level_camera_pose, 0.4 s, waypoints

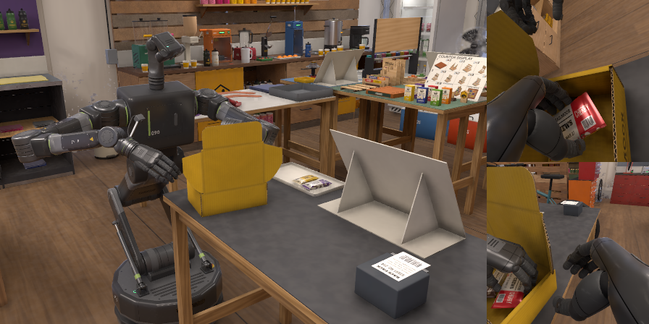R -237 495 1352, 61 75 25, 57 -21 -79, 44, tips 15 18 124, 21 76 125, 4 77 126, -13 76 122, -28 79 109. L -115 586 1424, 1 100 0, 60 -1 80, 55, tips 15 -10 124, 21 -81 125, 4 -80 125, -13 -80 122, -28 -90 109. Base. Camera 643, -1 32 95, 100 2 0
R441624588561575525557479421044t500500500i500500500m500500500r500500500l500500500 L471646606501600500560499580055t500500500i500500500m500500500r500500500l500500500 B500500500

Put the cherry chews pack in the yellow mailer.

R441624588562575525558479421044 L471656606501600500560499580042t500499500i500501500
